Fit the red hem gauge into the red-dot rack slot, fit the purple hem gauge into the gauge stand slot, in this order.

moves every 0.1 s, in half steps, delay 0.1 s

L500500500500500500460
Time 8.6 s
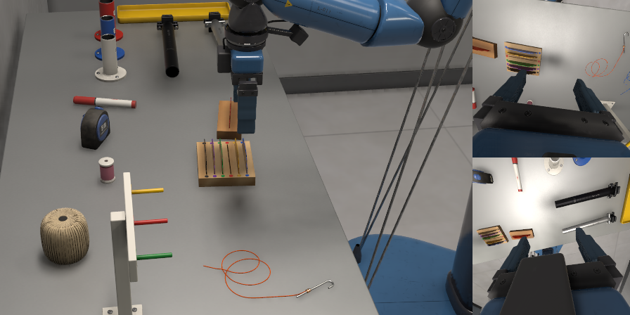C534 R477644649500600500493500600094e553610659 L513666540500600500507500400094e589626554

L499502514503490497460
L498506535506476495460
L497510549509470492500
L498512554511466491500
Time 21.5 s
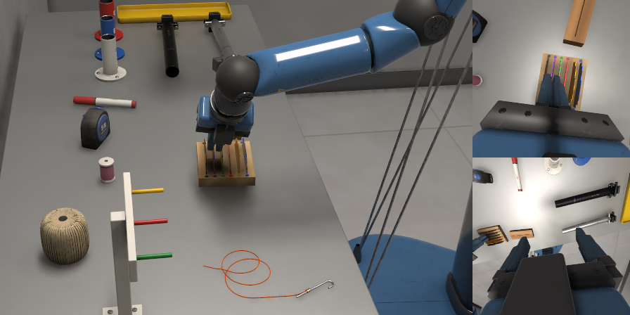C534 R478644649500600500493500600094e553610659 L500696565484586549599513508005e585624552

L499510498500500479500
L500510500500500484500
L501508502
L503508500
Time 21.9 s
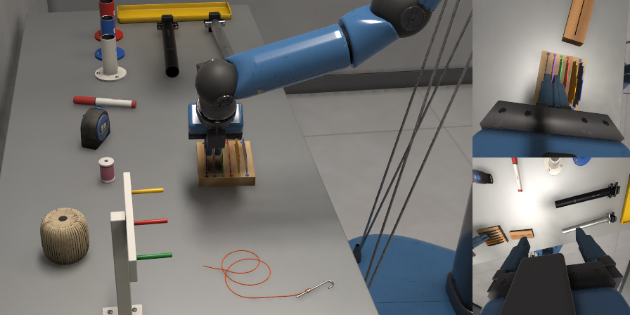C534 R477644649500600500493500600094e553610659 L499699564496587550600500508005e575619550

L502510499
L500508500
hold
hold
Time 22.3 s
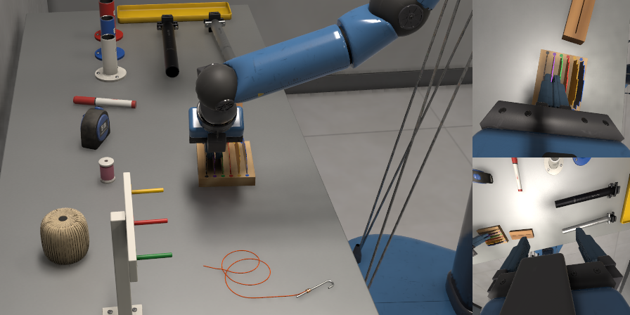C534 R477644649500600500493500600094e553610659 L500701564496587550600500508005e574619550

hold
L500500500500500500495
hold
hold
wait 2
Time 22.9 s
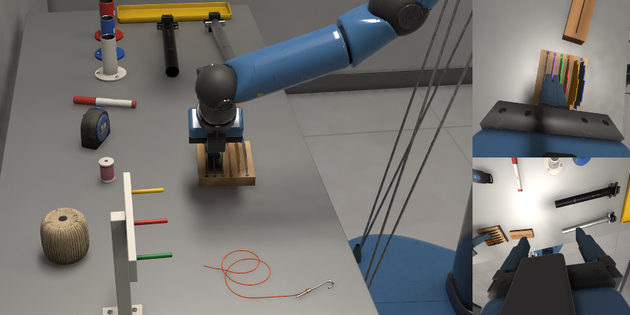C534 R477644649500600500493500600094e553610659 L499701564496587550600500508001e574619550

hold
hold
L500482500
L500464500
L502448499
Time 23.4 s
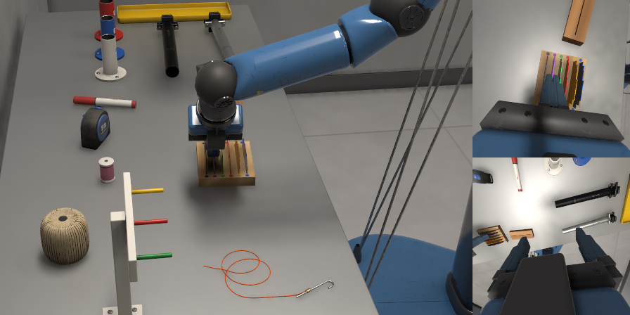C534 R477644649500600500493500600094e553610659 L499698564496587550600500508000e575619550

L504440505
L507450533500502500500
L513470565502504499500
L515488586502506499500
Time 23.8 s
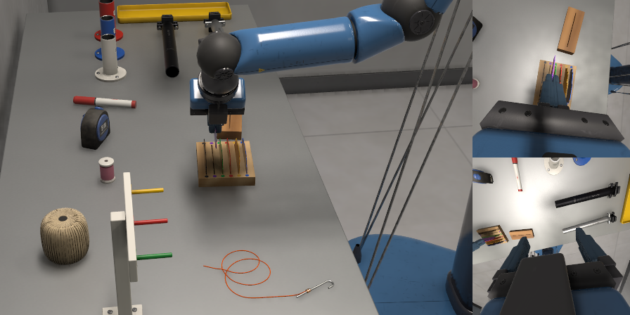C534 R477644649500600500493500600094e553610659 L500687569496587549600500507000e580622552

L517500598500508500500
L518506602500508500500
L520508601502506499500
L519512594503506500500
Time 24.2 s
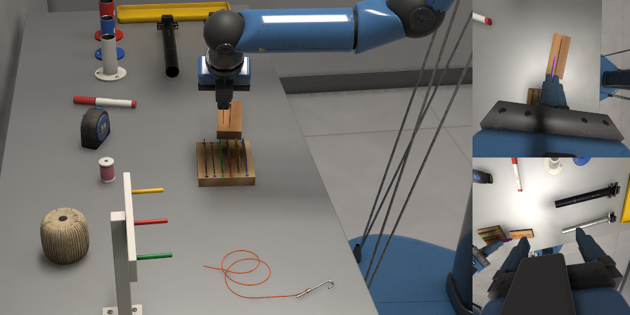C534 R477644650500600500493500600094e553610659 L504687591499587549600500502000e583624559

L516520581501506502500
L510532552
L502536522
L501524504
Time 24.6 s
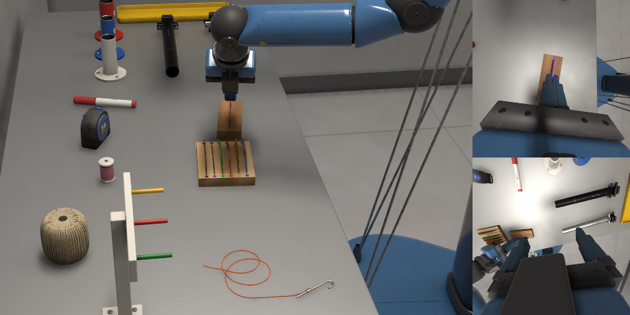C534 R477644649500600500493500600094e553610659 L507693605501587550600500498000e584624564

L500508500
hold
hold
L502500499
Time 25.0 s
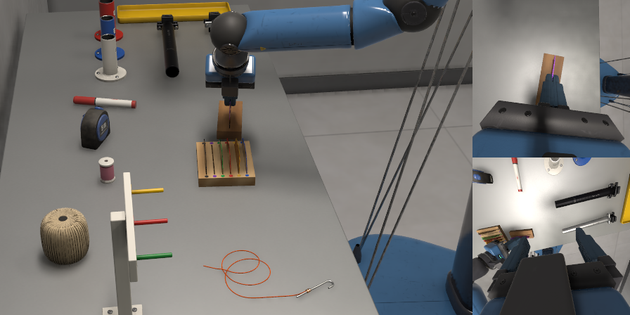C534 R477644649500600500493500600094e553610659 L507695605501587550600500499000e583623564

L500504500
L500508500
L500510500500502500500
L500510500
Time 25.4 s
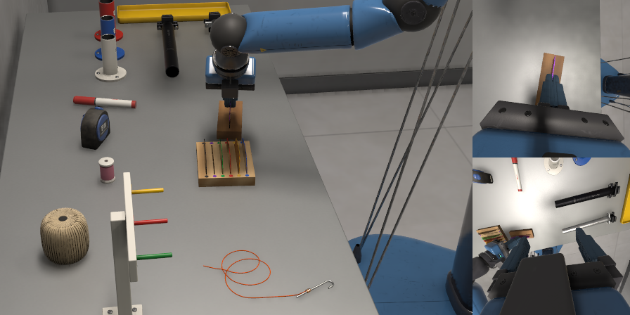C534 R477644649500600500493500600094e553610659 L507697605501587550600500498000e582623564

L500510500
L501510502
L500508500
L500508500
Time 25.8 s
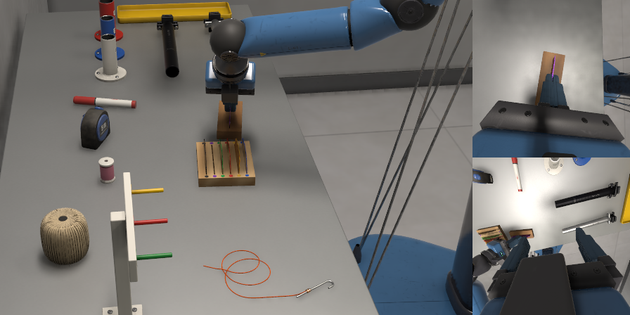C534 R477644649500600500493500600094e553610659 L507699606501587550600500498000e581623565

L500510500
L500510500
hold
L500496500
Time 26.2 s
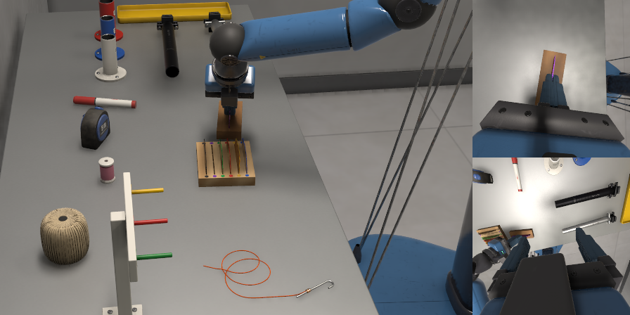C534 R477644649500600500493500600094e553610659 L507701605501587550600500498000e580622565

hold
hold
L503500500
hold
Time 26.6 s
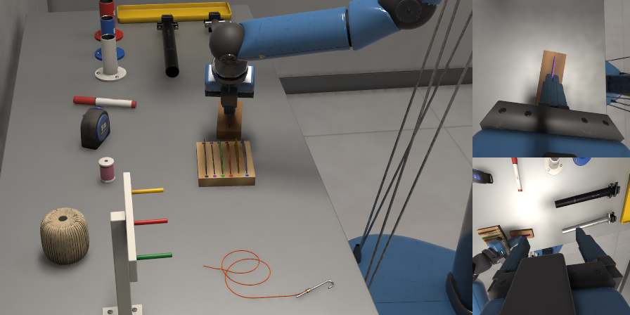C534 R477644649500600500493500600094e553610659 L507700605501587550600500498000e581622565

hold
L500502500
L500504500
L500504500
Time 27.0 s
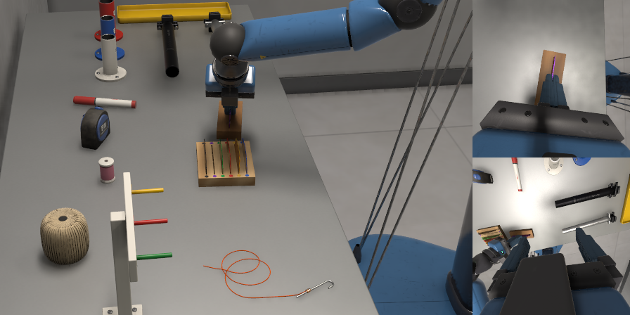C534 R477644649500600500493500600094e553610659 L507701605501587550600500498000e581622565

L500502500
hold
hold
L500502500500500500512
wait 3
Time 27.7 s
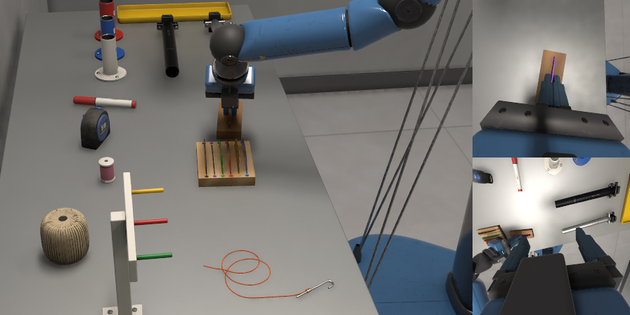C534 R477644649500600500493500600094e553610659 L507701605501587550600500498011e580622565

hold
hold
L500486500500500500540
L500462500500500500540
L502440499500500500540
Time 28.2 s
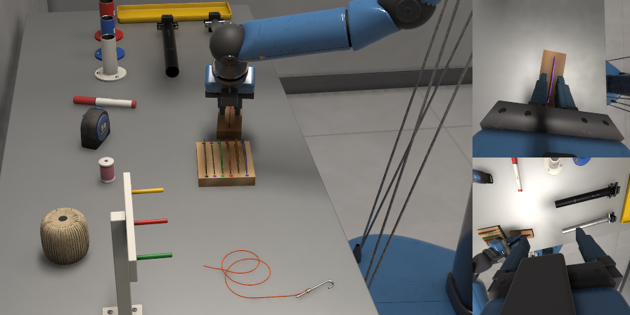C534 R477644649500600500493500600094e553610659 L507700606501587550600500498027e581622565

L502426499500500500540
L501420502500500500538
L501416502
L500434500
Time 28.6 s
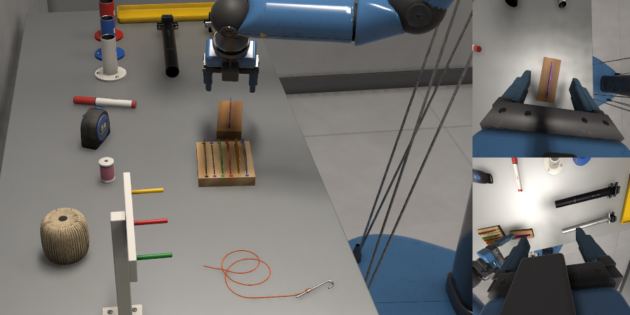C534 R477644649500600500493500600094e553610659 L507685605500587550600501498084e585624564

L500470500
hold
hold
L500498500
